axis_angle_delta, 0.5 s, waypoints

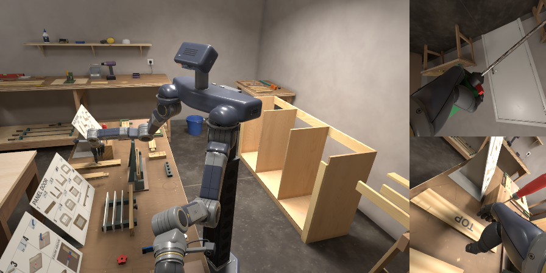R 373 -671 80, 0 0 -100, -33 -94 0, 79, tips 15 0 125, 21 94 125, 4 94 126, -13 94 122, -27 92 108. L 573 699 457, 25 90 36, -50 -20 84, 0, tips 17 -36 119, 21 -50 123, 5 -43 120, -12 -45 120, -28 -58 109. Base. Camera 697 890 924, -56 -72 -42, -80 60 3

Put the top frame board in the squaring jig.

right position: -0.7 -1.9 -3.3; rotation: -0.30 -0.03 -0.95 1.6; gripper: 7.9; index: 0.0 0.0 0.0; middle: 0.0 0.0 0.0; ring: 0.0 0.0 0.0; little: -0.1 0.4 -0.2
left position: 0.0 0.0 0.1; rotation: -0.97 -0.24 0.02 0.3; thumb: -0.2 -2.3 -0.9; index: -0.2 1.6 -0.8; middle: 0.0 0.0 0.0; ring: 0.0 0.0 0.0; little: 0.0 0.2 0.0
base: 0.0 0.0 0.0
